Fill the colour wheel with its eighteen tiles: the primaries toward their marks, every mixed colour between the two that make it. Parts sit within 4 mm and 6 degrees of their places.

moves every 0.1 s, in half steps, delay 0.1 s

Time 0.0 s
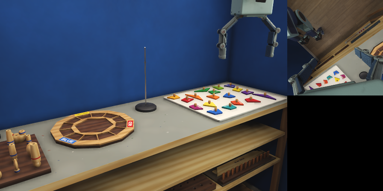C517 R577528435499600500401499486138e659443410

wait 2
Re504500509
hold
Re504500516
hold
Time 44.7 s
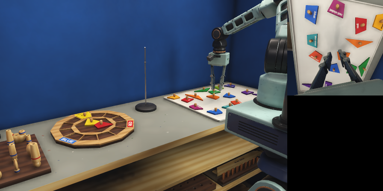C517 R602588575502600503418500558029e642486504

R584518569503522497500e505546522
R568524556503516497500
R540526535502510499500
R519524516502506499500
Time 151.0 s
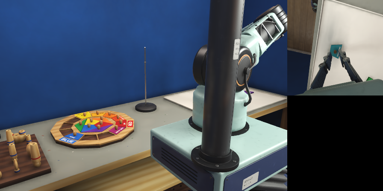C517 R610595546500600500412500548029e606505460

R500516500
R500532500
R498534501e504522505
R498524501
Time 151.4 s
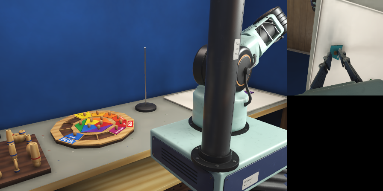C517 R610600546500600500412500548029e606506461

R500514500
hold
hold
R500500500500500500471
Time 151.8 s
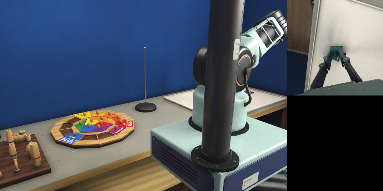C517 R609602546500600500412500547029e607509461

hold
hold
hold
hold
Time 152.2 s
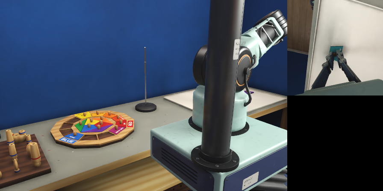C517 R610602546500600500412500547012e607509461

hold
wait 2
R500486500
R497470499
R477450490500498500500
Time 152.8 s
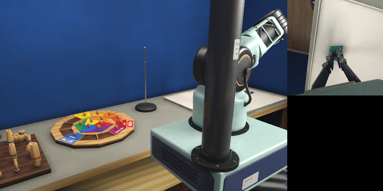C517 R609600546500600500412500547012e607508461

R449442482500494500500
R419452470500490500500e498446479
R394468461498486501500e494450481
R381484458498480501500e487456488
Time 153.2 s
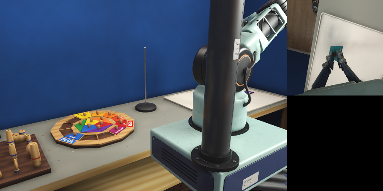C517 R599590542500600501410500544012e606497457

R377492457498474501500e483464494
R379498456499470503500e481472501
R379498456499466503500e476476505
R379500456498466501500e472482511
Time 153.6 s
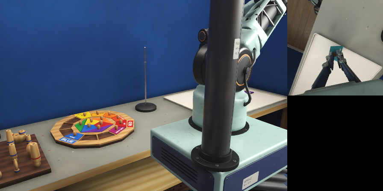C517 R569588531500600501403500523012e603488455

R379500456498468501500e468486517
R377500457499468503500e463486521
R379500456499466503500e460490525
R379500456500466500500e455494527
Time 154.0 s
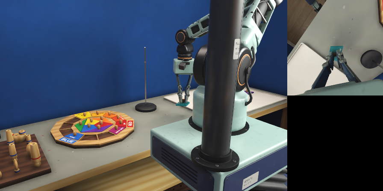C517 R542588521500600500400500498012e595484459

R379500456500466500500e450498531
R379498456499468503500e444502533
R379500456499468503500e440504533
R379500456501466502500e434508533
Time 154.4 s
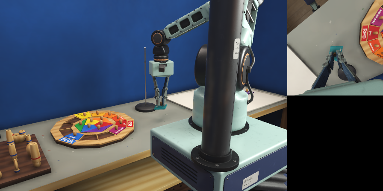C517 R515588512500600500404500473012e584483466

R379500456500466500500e427510534
R381500458500468500500e422512532
R381500458499468503500e419516529
R379500456501468502500e415518526
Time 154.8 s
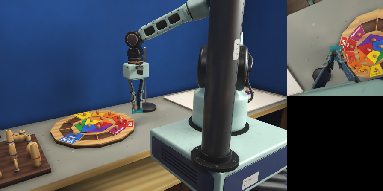C517 R488588502500600500414500449012e567485473

R381500456501466502500e409520522
R379500456500466500500e403522516
R379500456501468502500e401526510
R379500458501470502500e400528504
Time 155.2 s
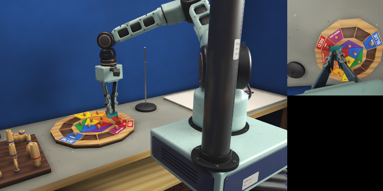C517 R461588492501600500430500429012e546490478

R381502458501470502500e397530496
R383506457501474502500e397532490
R388512459501480502500e403534483
R407522467501486502500e414534481
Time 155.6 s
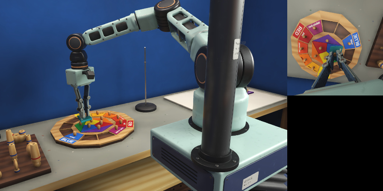C517 R435589482500600500446500416012e523497477

R427530476501492502500e432534482
R453530485501496502500
R475526493501498502500
R490518497
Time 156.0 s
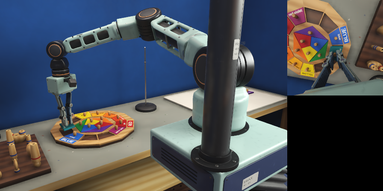C517 R421594477501600500451500413012e506504473

R497514499
R502508499
hold
R500500500
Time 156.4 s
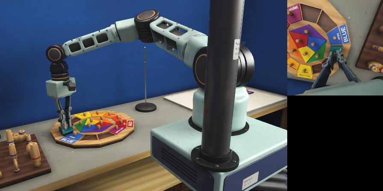C517 R420598477500600500452500412012e505506473

hold
hold
R500504500
R500508500
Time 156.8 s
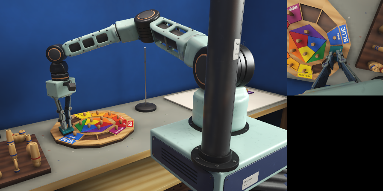C517 R420598477500600500452500412012e505506473

R500512500
R500512500
R500510500
R500508500
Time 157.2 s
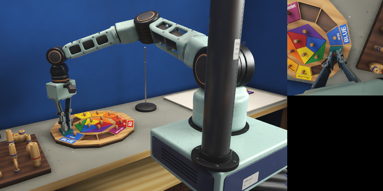C517 R420600477500600500452500413012e505507473

R500508500
hold
hold
R500500500500500500517
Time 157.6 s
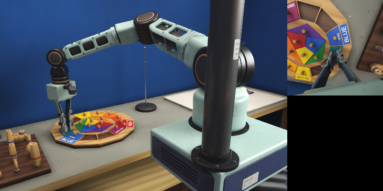C517 R420601477500600500452500412012e505507473

hold
hold
hold
hold
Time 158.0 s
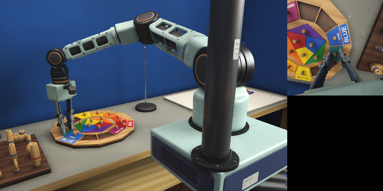C517 R420601477500600500452500412029e505507473

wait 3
R500486500
R503470501
R521446509e528472506
R544434517e553462513
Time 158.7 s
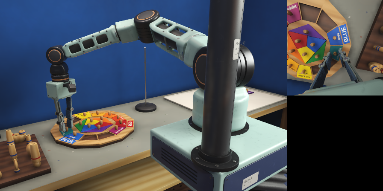C517 R420598477500600500452500413029e505505473

R577440529501500502500e584452520
R602458538501500502500e608452521
R618476545501502502500e618462519
R620490546499502503500e619472512
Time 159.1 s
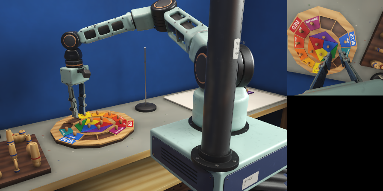C517 R436586483498600502452501413029e523495477

R623498547501502502500e620476503
R622498545501502502500e615482496
R622500545501500502500e613486491
R623500547501500502500e612488483
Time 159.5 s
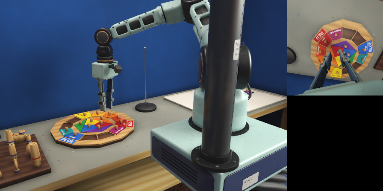C517 R463584493496600503450500413029e549490478

R620500546501502502500e607492476
R620500546501502502500e600496470
R619500544501502502500e596500465
R622500545501502502500e594504462
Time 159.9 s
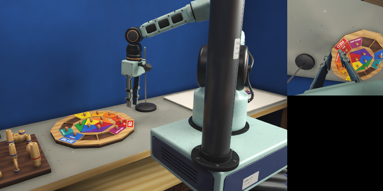C517 R487584502493600504450500414029e573488473

R620502546503502501500e587510460
R620502546503502501500
R607500541501500502500
R590500535503500501500e552512468
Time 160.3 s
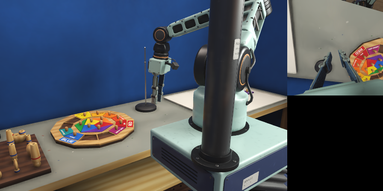C517 R517584514491599505448500414029e593490463

R564502524
R538500515500502500500
R518500508
hold
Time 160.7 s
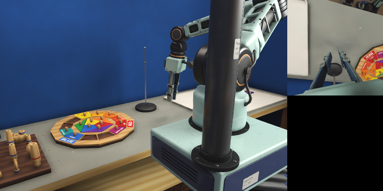C517 R531584519490599506448500414029e602492458

hold
hold
B500499500
B500497500
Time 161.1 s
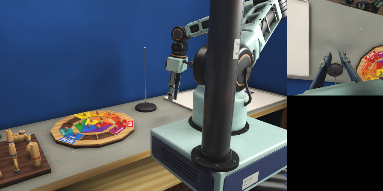C517 R533585520490599506448500415029e602492458

B500494500
B500491500
B500489500
B500486500
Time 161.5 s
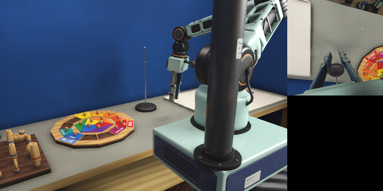C517 R534584521490599506448500415029e604492459

B500483500
B500480500
B500477500
B500475500
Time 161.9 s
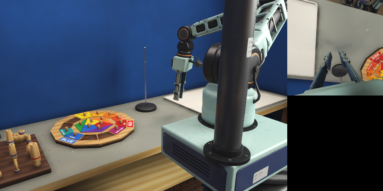C517 R540584524490599506448500415029e610492463

B500473500
B500471500
B500469500
B500468500
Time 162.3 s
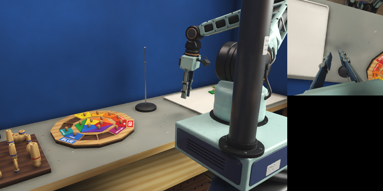C517 R551584531490599506448500415029e620492470

B500466500
B499465500
B499463500
B500462500
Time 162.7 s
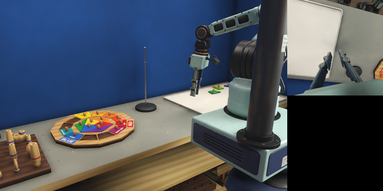C517 R563585539490599506448500415029e633492478

B500461500
B500461500
B500461500
B500461500
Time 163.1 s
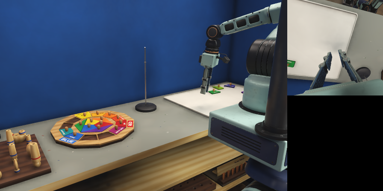C517 R578585548490599506448500415029e647492487

B500462500
B500462500
B500462500
B500463500
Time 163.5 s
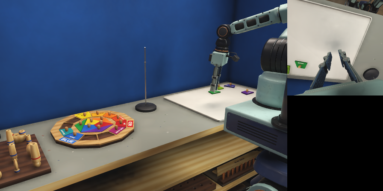C517 R592584557490599506448500415029e662492496

B500465500
B500466500
B500467499
B499469499
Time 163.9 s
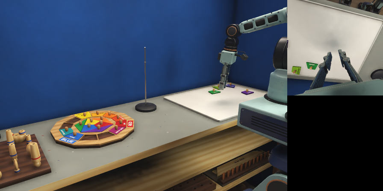C517 R606585566490599506448500415029e675492505

B499470500
B500472501
B500475500
B500478500
